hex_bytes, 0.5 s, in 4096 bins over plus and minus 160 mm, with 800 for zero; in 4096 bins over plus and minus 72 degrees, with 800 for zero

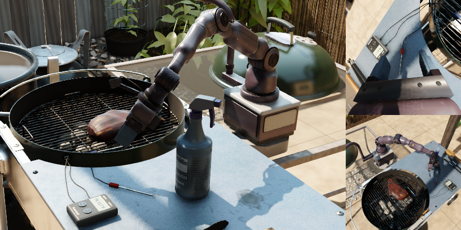R -105 681 1250, -57 81 -13, 6 20 98, 70. Camera 1641, 1 44 90, 100 -2 0

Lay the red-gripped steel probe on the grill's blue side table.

done
